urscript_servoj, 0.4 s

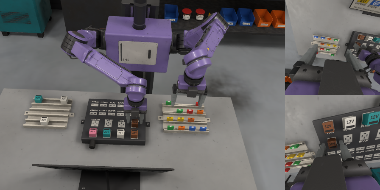R joints 123 9 64 79 -24 -96 87, 512 6 82, 0 0 -100, 2 -100 0, 46. L joints 148 19 39 66 6 -118 64, 548 204 257, 0 0 -100, 0 -100 0, 94. Torso joints 627. Base. Camera 1230 15 1030, -68 2 -74, -3 100 5
servoj([2.1524, 0.1623, 1.1243, 1.3785, -0.4251, -1.6763, 1.5162]) # right
rq_move(131) # right
servoj([2.5764, 0.3313, 0.6767, 1.1458, 0.1115, -2.0647, 1.1173]) # left
rq_move(0) # left
set_torso([0.627])
set_base([0.000, 0.000, 0.0000])

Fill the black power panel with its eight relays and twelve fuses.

servoj([2.2378, 0.4116, 1.1055, 1.6460, -0.4629, -1.6756, 1.5245]) # right
servoj([2.5779, 0.3317, 0.6768, 1.1477, 0.1111, -2.0640, 1.1178]) # left
set_base([0.000, 0.000, 0.0002])
